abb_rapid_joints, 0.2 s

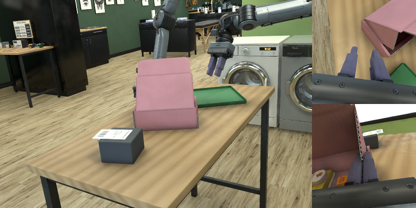R joints 17 24 -65 37 43 37 -115, 552 -258 106, 90 43 -4, 43 -90 -4, 6. L joints 32 29 -76 107 -24 -70 -95, 421 17 192, 53 -13 -84, -30 -95 -4, 29. Torso joints 644. Base. Camera 1542 484 460, -79 -53 -30, -53 84 -9
T_ROB_R: MoveAbsJ [17.4,24.0,-65.0,37.3,43.4,36.5,-115.2], vmax, fine, tool0;
T_ROB_R: g_MoveTo 6.2;
T_ROB_L: MoveAbsJ [31.6,28.5,-75.5,106.7,-24.1,-69.9,-95.4], vmax, fine, tool0;
T_ROB_L: g_MoveTo 29.0;
Set_torso [644.4];
Set_base [0.0,0.0,0.0];

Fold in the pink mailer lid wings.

T_ROB_R: MoveAbsJ [17.7,23.6,-64.7,36.1,43.0,37.1,-115.1], vmax, fine, tool0;
T_ROB_R: g_MoveTo 0.0;
T_ROB_L: MoveAbsJ [30.6,35.1,-65.1,112.9,-43.0,-59.4,-99.9], vmax, fine, tool0;
T_ROB_L: g_MoveTo 61.8;
Set_base [0.0,0.1,0.0];
